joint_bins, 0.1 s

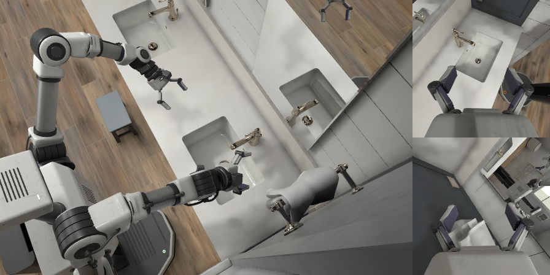R joints 168 -14 105 28 -15 28, 635 -169 527, 75 1 -66, 45 72 52, 95. L joints 149 27 105 44 -41 64, 584 245 363, 32 -70 -64, -91 -41 0, 96. Torso joints 829. Camera 403 -349 1518, 16 32 -93, 87 -49 -1

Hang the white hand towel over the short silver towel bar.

127 126 131 147 124 107 254 128 128 128 128 128 128 255 128
